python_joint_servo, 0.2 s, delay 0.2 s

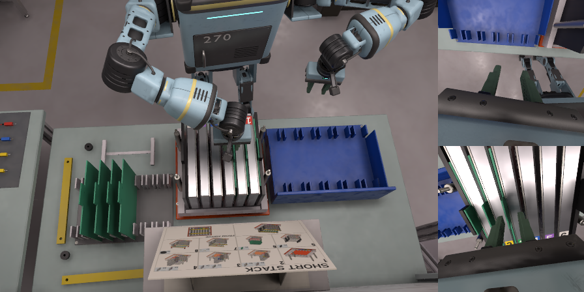R joints 123 17 -119 96 113 -68 75, 443 -63 1063, 0 1 -100, -11 -99 -1, 26. L joints 129 62 -112 136 103 -84 55, 299 253 1100, 0 0 -100, -27 -96 0, 39. Torso joints 513. Base. Camera 845 -177 2119, -36 7 -93, 16 99 1
right.servo_j([2.146, 0.295, -2.075, 1.675, 1.964, -1.181, 1.310])
right.gripper.move(0.026)
left.servo_j([2.248, 1.075, -1.957, 2.378, 1.796, -1.459, 0.968])
left.gripper.move(0.039)
torso.move(0.513)
base.move(0.000, 0.000, 0.000)

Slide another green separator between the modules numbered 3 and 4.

right.servo_j([2.180, 0.478, -2.133, 1.711, 1.949, -1.201, 1.159])
left.servo_j([2.250, 1.075, -1.956, 2.378, 1.797, -1.460, 0.968])
